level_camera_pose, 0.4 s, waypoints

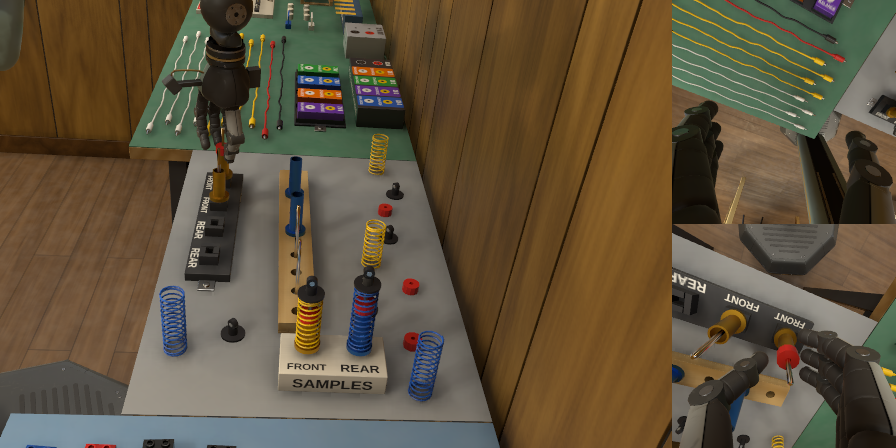R -142 541 1026, -3 100 4, -48 -5 88, 33, tips 0 -26 145, 23 23 147, 0 25 147, -23 23 147. L -220 372 1343, 0 100 0, 37 0 -93, 126, tips 0 76 145, 23 -74 147, 0 -74 147, -23 -74 147. Base. Camera 1451, 5 55 83, 100 -8 0
R464635507497600504452495588033t500500500i500500500m500500500r500500500 L445593586500600500537500407126t500500500i500500500m500500500r500500500 B500500500

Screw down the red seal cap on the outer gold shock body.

R465635507495600501402495517032m500499500
